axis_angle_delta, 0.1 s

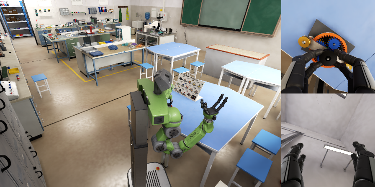R 325 -238 693, -9 -8 99, -99 -8 -9, 126, tips 18 -74 147, 18 74 147, -18 74 147, -18 -74 147. L 374 581 95, -1 -2 -100, 87 -50 0, 27, tips 19 21 145, 18 -21 145, -18 -21 145, -18 22 146. Base. Camera -294 -953 1233, 17 84 -51, 98 -20 0

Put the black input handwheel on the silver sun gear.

right position: 0.0 0.0 0.0; rotation: 0.80 -0.60 -0.01 0.1; thumb: 0.0 0.0 0.0; index: 0.0 0.0 0.0; middle: 0.0 0.0 0.0; ring: 0.0 0.0 0.0
left position: 0.0 0.0 0.0; gripper: 1.2; thumb: -0.1 -1.3 -0.5; index: 0.3 2.1 -0.8; middle: 0.3 2.1 -0.8; ring: 0.3 -2.2 -0.9
base: 0.0 0.0 0.0
